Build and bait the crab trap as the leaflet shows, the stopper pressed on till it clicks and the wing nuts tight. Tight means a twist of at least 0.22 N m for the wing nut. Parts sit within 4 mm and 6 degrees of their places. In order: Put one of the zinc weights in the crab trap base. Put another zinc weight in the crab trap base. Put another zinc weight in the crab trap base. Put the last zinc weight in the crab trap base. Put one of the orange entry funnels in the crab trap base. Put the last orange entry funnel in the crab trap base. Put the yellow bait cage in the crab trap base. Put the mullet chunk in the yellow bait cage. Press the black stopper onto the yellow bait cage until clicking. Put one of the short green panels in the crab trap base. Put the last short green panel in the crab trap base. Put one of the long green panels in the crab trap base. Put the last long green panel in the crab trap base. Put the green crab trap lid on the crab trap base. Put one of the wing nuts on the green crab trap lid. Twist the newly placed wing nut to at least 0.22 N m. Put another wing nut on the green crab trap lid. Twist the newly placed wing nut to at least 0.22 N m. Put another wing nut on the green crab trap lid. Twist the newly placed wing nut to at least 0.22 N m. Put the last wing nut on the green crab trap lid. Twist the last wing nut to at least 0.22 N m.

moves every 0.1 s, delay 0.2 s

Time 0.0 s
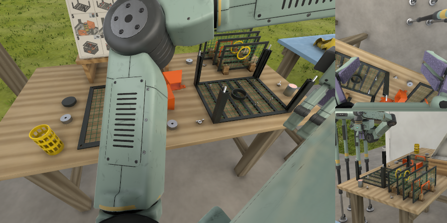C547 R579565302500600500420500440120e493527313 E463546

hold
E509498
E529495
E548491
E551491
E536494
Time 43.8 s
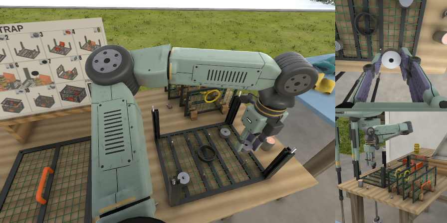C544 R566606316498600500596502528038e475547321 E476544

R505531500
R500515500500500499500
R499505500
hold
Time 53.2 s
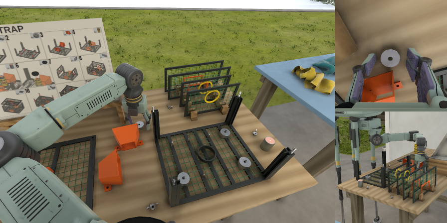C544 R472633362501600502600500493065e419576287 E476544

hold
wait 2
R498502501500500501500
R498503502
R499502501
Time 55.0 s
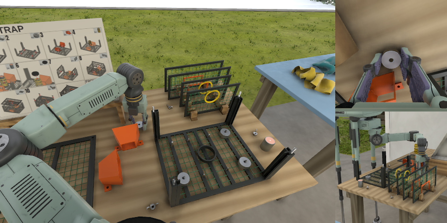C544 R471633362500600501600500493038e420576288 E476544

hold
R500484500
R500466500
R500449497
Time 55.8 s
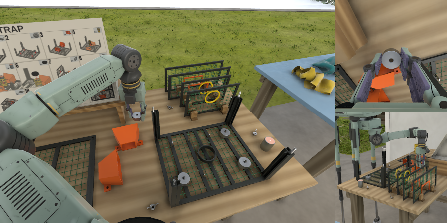C544 R471615360500600501600500493038e420567286 E476544

R518484447499499500500
R532498453499498500500
R544509467
R553520483498499499500
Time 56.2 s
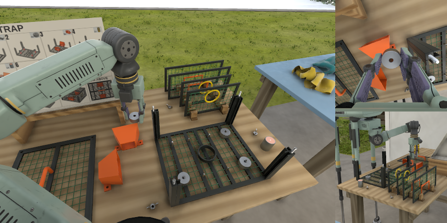C544 R475600341499600502600501494038e416555273 E476544

R554527497499499499500e518509541
R548532506499499499500e520516544
R540533510500499499500e520515538
R526530508
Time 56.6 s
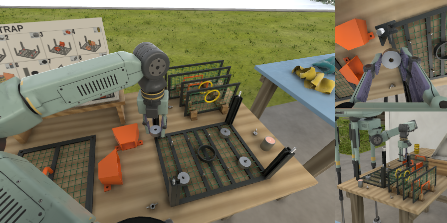C544 R495608332499600500600501497038e421554282 E476544

R512524504
R504514502
hold
R500501500
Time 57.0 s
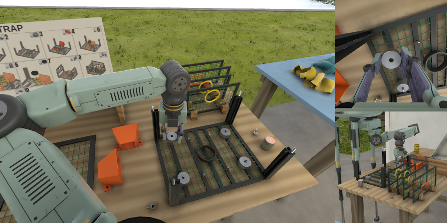C544 R507620335499600500600501497038e427559294 E476544

hold
hold
R500499500
R500504500
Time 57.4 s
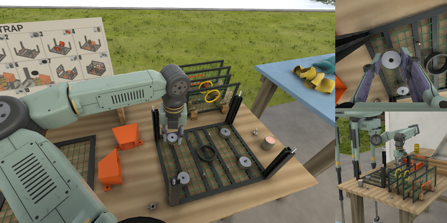C544 R507622335500600500600500497038e427560294 E476544

R500514500
R501521500
R500521500
R500514500
R500506500
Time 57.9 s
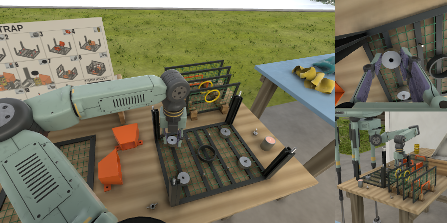C544 R507627336500600500600500498038e427562295 E476544

hold
hold
R500499500500500500516
hold
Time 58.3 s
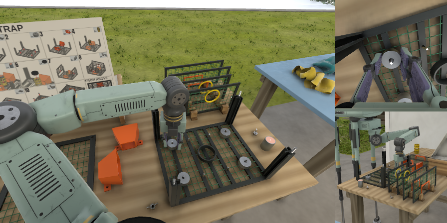C544 R507631336500600500600500497038e427564295 E476544

hold
hold
hold
hold
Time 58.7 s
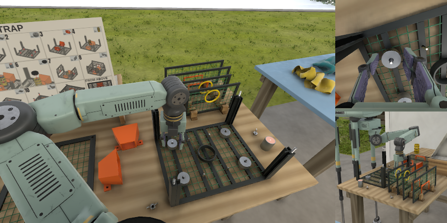C544 R507631336500600500600500497054e427564295 E476544

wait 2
R500483500
R500464500
R500448499
R498442499
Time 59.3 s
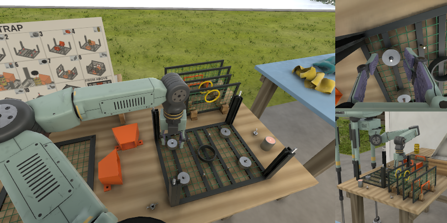C544 R507626336500600500600500497054e427563295 E476544

R492439498499498500500e500476489
R484444494499497500540
R466459489500494500540
R450476486500491500540
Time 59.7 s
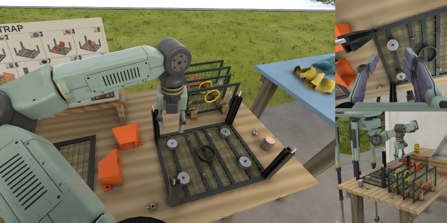C544 R505601335500600500600500499054e427552291 E476544

R441491489499489500540
R438501496499488500540
R442514507499488501536e482517469
R448526515499488501500e486521480
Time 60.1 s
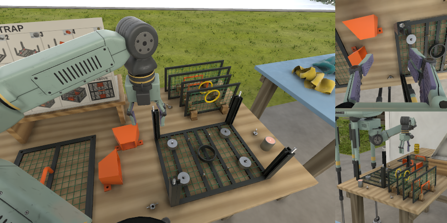C544 R485592330501600501599499512078e418550275 E476544

R462537520499491501500e491522493
R477541520500494501500
R488537516
R494529509501498501500
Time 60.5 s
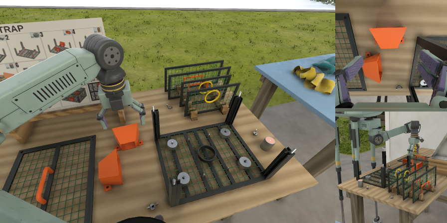C544 R465604336501600499596500527110e412559265 E476544

R498516504
hold
hold
hold
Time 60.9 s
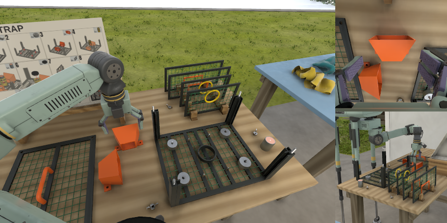C544 R463614340500600500596500529110e411564266 E476544

R501517499
R501533498500500499500
R500537499
R500529500
R500517500
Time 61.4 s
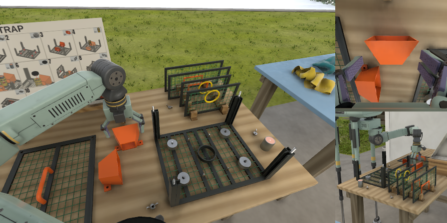C544 R463621339500600500596500529110e411568266 E476544

hold
hold
hold
R500500500500500500460
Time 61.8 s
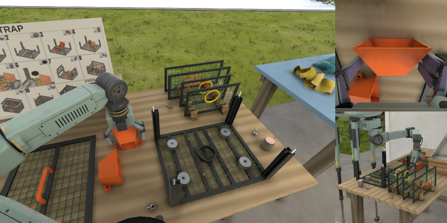C544 R463630339501600500596499529110e410572266 E476544

R500500500500500500460
R500500500500500500460
R500500500500500500460
R500500500500500500465
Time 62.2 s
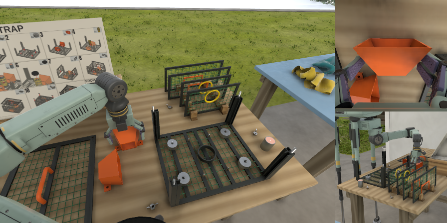C544 R463629339501600500596499529104e410571266 E476544

hold
hold
hold
hold
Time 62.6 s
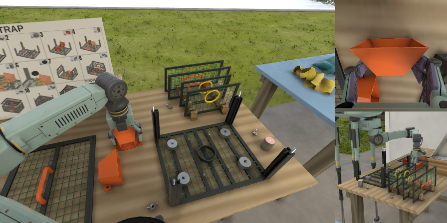C544 R463629340501600500596499529084e410571266 E476544

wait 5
R500501500
hold
hold
R501485499
R502467497
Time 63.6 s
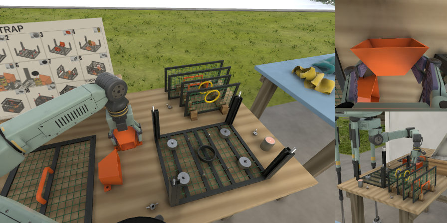C544 R463629340501600500596499529083e410571266 E476544

R505453492e503478498
R509445487e503476496
R515444481
R521448477
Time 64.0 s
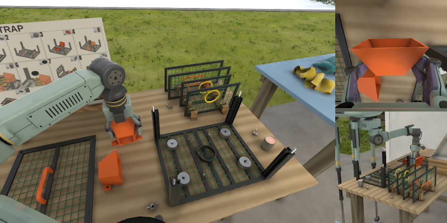C544 R465614337501600501596499529083e411565265 E476544

R532456475499501500500
R541468476
R551486483499501500500
R557504492
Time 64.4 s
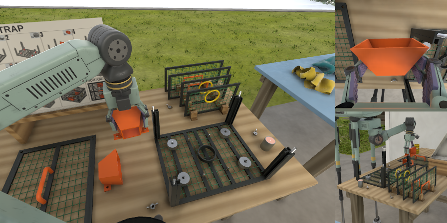C544 R476594328500600501596500529083e413554264 E476544

R558518502500501500500
R556526511500501499500e526497548
R552528518500501499500e527515556
R550529523e531521556
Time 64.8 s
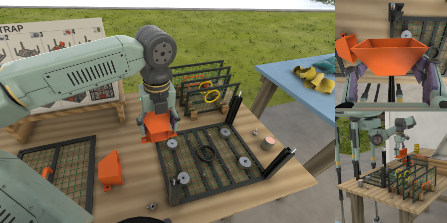C544 R499596326499600500596501527083e421545276 E476544

R549530527501501499500e535517550
R548530529
R543528529501501499500
R538526528
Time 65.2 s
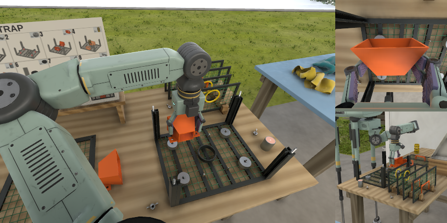C544 R520609336499600499597501526083e435551299 E476544

R527523521
R516520512
R506512506
hold
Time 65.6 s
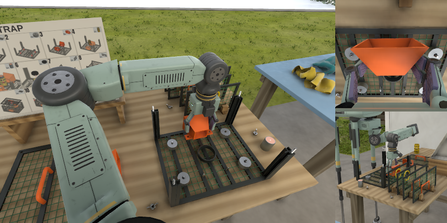C544 R534619345499600500597501525083e449555313 E476544

hold
hold
R501507500500502500500
R501514501
R501516501500502500500
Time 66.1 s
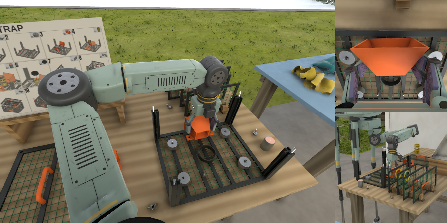C544 R535621347500600500597500525083e450557314 E476544

R500513500
R500507500
hold
hold
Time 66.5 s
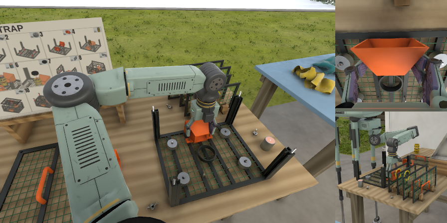C544 R535627347500600500597500523083e450559315 E476544

R500501500500500500518
hold
hold
hold
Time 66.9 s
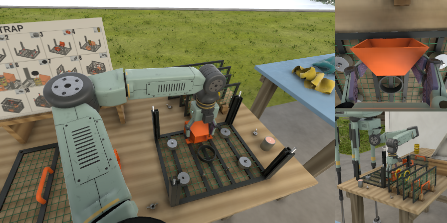C544 R535627347500600501597499523085e450560315 E476544

hold
hold
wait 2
R499481500
R497461499500500500508
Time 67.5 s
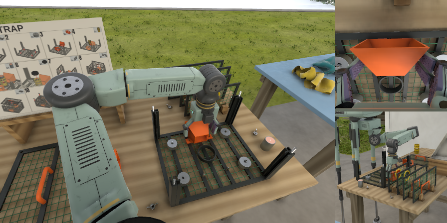C544 R535627347500600501597500523101e450560315 E476544

R488448494500504500500
R476448489500509500500e482482481
R465449484500515500500e474487475
R459455481499520501500e469493472
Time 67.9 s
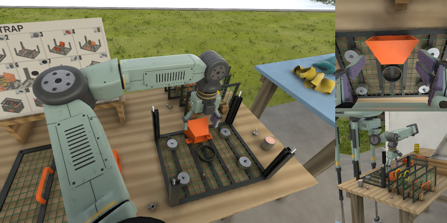C544 R533614346500600501598499521105e448553312 E476544

R454467479499524501500
R450478478499527501500
R447490476499529501500e462506458
R446501475499529501500e463506452
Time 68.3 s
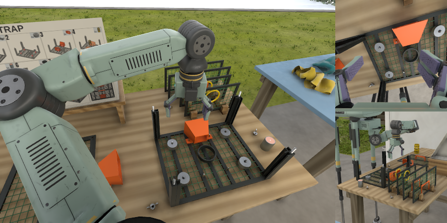C544 R516595338501600501600499493109e435550300 E476544

R446510475499529501500e465507447
R448516476499528501500e469507444
R447520476499528501500e473506439
R448522476499528501500e478508439
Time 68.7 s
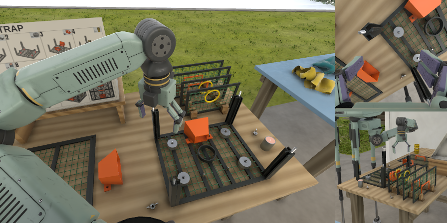C544 R494594328501600501588500453109e420553280 E476544

R449522477500528501500e483508437
R448521477500528501500e487515440
R451520477499525501500e491517444
R454520479499522501500e497512449
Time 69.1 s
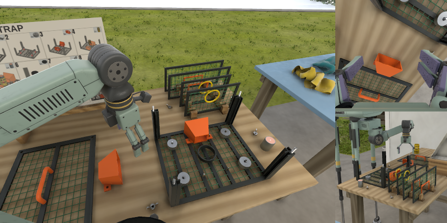C544 R472603318500600501561501421109e410557253 E476544

R468519486500514501500e499511464
R481517491500508500500e500511480
R491511496e500507492
Re500502498
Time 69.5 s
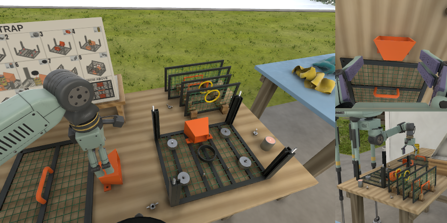C544 R453611309500600501534501406109e408564232 E476544

hold
hold
R504516500
R508532500
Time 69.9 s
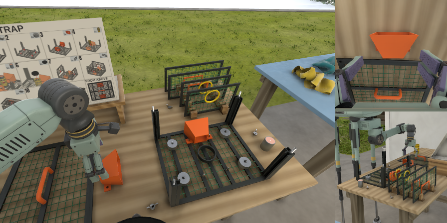C544 R451614308500600500531500405109e407566229 E476544

R506536500500499501500
R502531500
R500517500500500500500
R500506500
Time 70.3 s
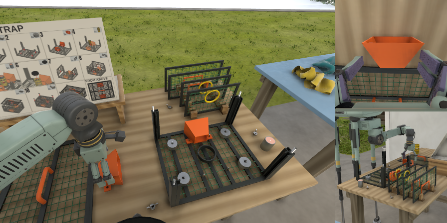C544 R453625308499600500532500405109e407570231 E476544

hold
hold
R500499500500500500460
R500499500500500500460
R500500500500500500460
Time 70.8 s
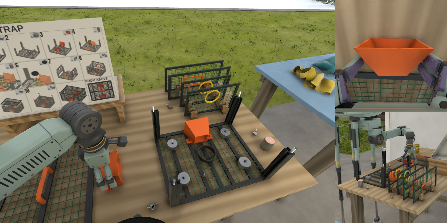C544 R453630308499600500532500405109e407573231 E476544

R500500500500500500460
R500500500500500500466
hold
hold
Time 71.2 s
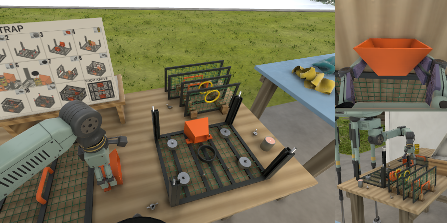C544 R453629308499600500532500405090e407573231 E476544

hold
hold
hold
R507486502500503500500
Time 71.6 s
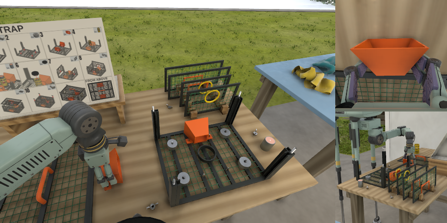C544 R453629308499600500532500405084e407573231 E476544

R517473505500507500500
R533470510500515500500
R548475513500523500500
R555483513500528500500
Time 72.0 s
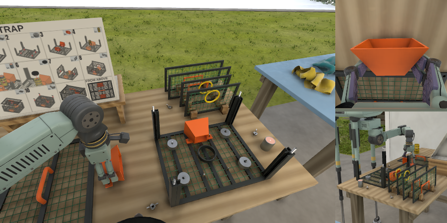C544 R456624309499600500527501404083e407569234 E476544

R557489511500529499500
R557494508499530499500
R558496505500531499500
R558499501500531499500
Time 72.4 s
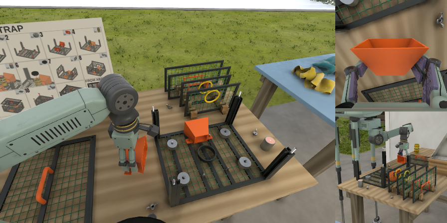C544 R478615314499600500489500401083e409563257 E476544

R558500498500531499500
R558501495500531499500
R557501492500531499500
R557502488500531499500
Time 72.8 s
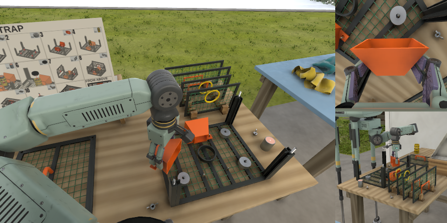C544 R504614315499600500445500416083e420561284 E476544

R556503486500529499500
R555505483500528499500
R548507483500525499500
R535511486500517499500
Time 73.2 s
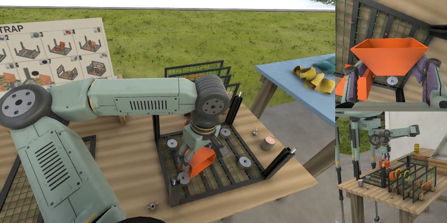C544 R528615311500600500414500449083e438559306 E476544

R522514491500509499500
R510510496
R502504499500501500500
hold
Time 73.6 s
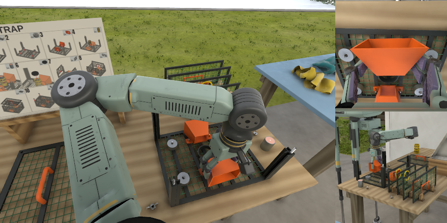C544 R544620305500600500403500474083e454560318 E476544

hold
R500499500
hold
hold
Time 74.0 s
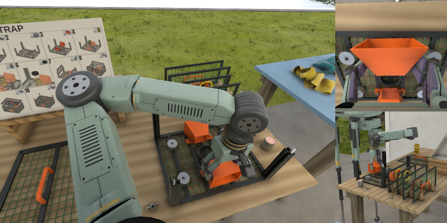C544 R545621304500600500403500475083e455561318 E476544

R500499501
hold
hold
hold
R501507500500501500500
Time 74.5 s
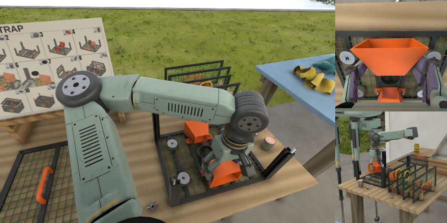C544 R545620305500600500403500475083e455560318 E476544

R501515499500502500500
R501517499
R501514500
R500508500
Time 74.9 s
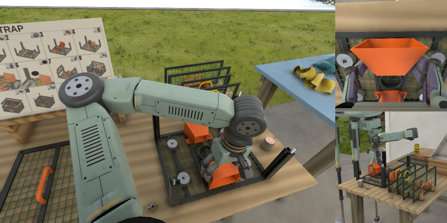C544 R545625304500600500403500476083e456562319 E476544

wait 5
R500501500
hold
hold
R500500500
hold
hold
hold
R500500500500500500518
hold
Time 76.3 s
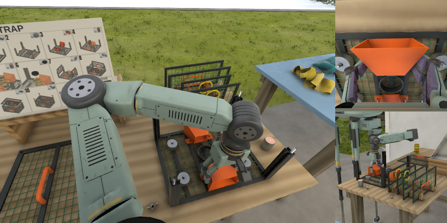C544 R545627305500600500403500476083e456564319 E476544

hold
hold
hold
hold
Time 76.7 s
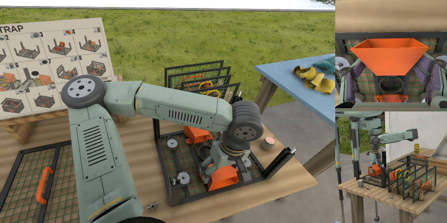C544 R545627305500600500403500476097e456564319 E476544

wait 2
R500482500
R497464501500500500478
R485459510500499500500
R472465520500497500500
